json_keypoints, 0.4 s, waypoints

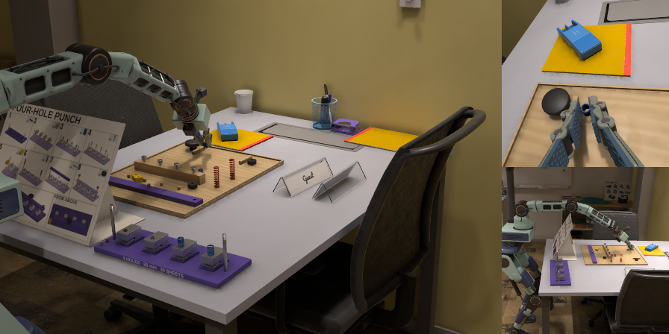R 893 110 58, 65 31 -69, 43 -90 1, 14. Base. Camera -713 -1403 762, 72 60 -34, 63 -78 -2
{"arm": {"points": [814.0, 73.7, 141.1, 885.2, 126.0, 58.0, 899.9, 95.0, 58.3]}, "base": [0.0, 0.0, 0.000]}

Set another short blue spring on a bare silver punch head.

{"arm": {"points": [739.8, 24.0, 186.8, 811.7, 73.4, 103.4, 823.5, 48.6, 103.3]}, "base": [0.0, -0.1, 0.000]}
